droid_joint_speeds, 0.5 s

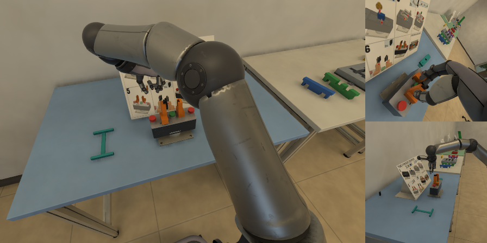R joints 133 -3 36 59 -56 -99 122, 557 -79 212, 1 0 -100, 2 -100 0, 22, tips 12 22 104, 20 57 105, 5 57 106, -8 34 55. Torso joints 718. Base. Head -20 49. Camera 120 -28 538, 62 -23 -75, -34 -94 0

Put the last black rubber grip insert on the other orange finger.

[0.01, 0.00, 0.00, 0.02, 0.00, 0.00, 0.01, 0.72, 0.000, 0.000, 0.000, 0.000, 0.000, 0.000, 0.000, 0.000, 0.000, 0.000, 0.000, 0.000, 0.000, 0.228, 0.022, 0.506, 0.00, 0.00]
